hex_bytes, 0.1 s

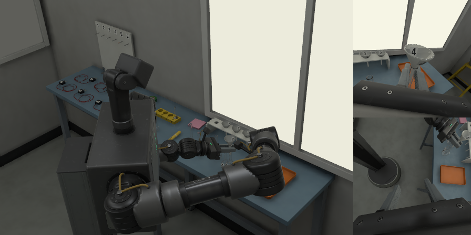R 168 1111 1294, -31 86 39, 46 -22 86, 60. L 167 1249 1655, 95 22 21, 22 0 -98, 13. Camera 1444, -4 54 84, 100 7 0

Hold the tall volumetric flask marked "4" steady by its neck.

7DD81187B78A8978897387FF88C7DE78D7FD81AEC7
